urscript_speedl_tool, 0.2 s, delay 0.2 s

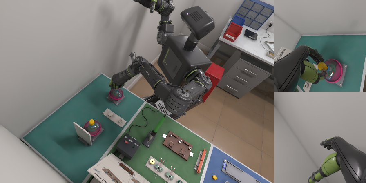R 79 288 730, -40 -5 -91, -82 -43 38, 96, tips 15 -12 123, 21 106 124, 4 106 125, -13 107 122, -28 104 102. L 16 730 579, 1 100 0, 96 -1 27, 29, tips 15 -25 124, 23 -69 126, 6 -69 125, -10 -41 66, -21 -39 59. Base. Camera 856, 15 79 60, 98 -19 0

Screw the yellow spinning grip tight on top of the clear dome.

speedl(in_tool([-0.003, 0.005, -0.004, 0.00, 0.00, 0.00]), a=5) # right
rq_move(0) # right
set_thumb([0.000, 0.000, 0.000]) # right
set_index([0.000, 0.000, 0.000]) # right
set_middle([0.000, 0.000, 0.000]) # right
set_ring([0.000, 0.000, 0.000]) # right
set_little([0.000, 0.000, 0.000]) # right
speedl(in_tool([0.006, 0.002, -0.002, -0.01, 0.00, -0.77]), a=5) # left
rq_move(197) # left
set_thumb([0.003, -0.013, -0.003]) # left
set_index([0.000, 0.013, -0.002]) # left
set_middle([0.000, 0.007, 0.000]) # left
set_ring([0.000, 0.000, 0.000]) # left
set_little([0.000, 0.000, 0.000]) # left
set_base([0.000, 0.000, 0.00])
